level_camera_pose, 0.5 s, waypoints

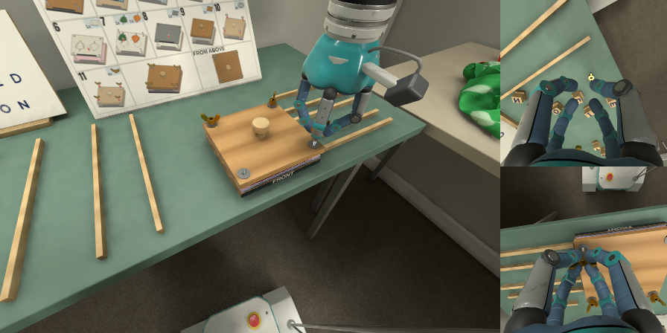R 107 198 245, 0 100 0, -90 0 43, 9, tips 0 -12 123, 11 0 123, 0 11 123, -12 0 122. L -396 147 11, 0 100 0, 65 0 -76, 26, tips 0 20 123, 19 0 123, 0 -19 123, -19 0 123. Base. Head -20 50. Camera 1077, 0 77 64, 100 0 0
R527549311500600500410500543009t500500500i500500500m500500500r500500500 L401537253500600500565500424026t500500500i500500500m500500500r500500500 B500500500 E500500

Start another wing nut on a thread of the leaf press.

R527554311500600500415500553000t500505498i494500497m499492496r508499496
